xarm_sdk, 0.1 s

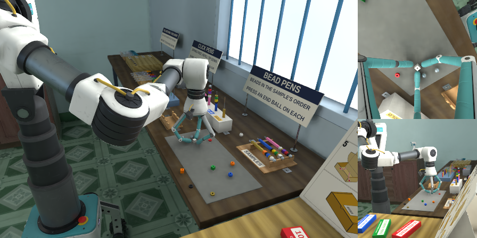R 560 -127 -20, 0 0 -100, -49 87 0, 23, tips 0 -18 167, 15 9 167, -16 9 167. Base. Camera 332 -883 506, 19 87 -46, 98 -22 0
arm.set_servo_cartesian([559.6, -126.8, -19.5, 179.9, 0.1, -150.5])
arm.set_gripper_position(113)
arm.move_thumb(0.0, -18.0, 167.0)
arm.move_index(15.3, 9.1, 167.1)
arm.move_middle(-15.8, 9.0, 167.2)
base.move(0.0, 0.0, 0.0)

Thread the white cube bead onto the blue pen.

arm.set_servo_cartesian([559.7, -126.9, -19.5, 179.9, 0.1, -150.5])
arm.set_gripper_position(74)
arm.move_thumb(0.0, -14.0, 167.0)
arm.move_index(11.3, 6.6, 167.1)
arm.move_middle(-11.7, 7.0, 167.2)
base.move(0.1, 0.0, 0.0)
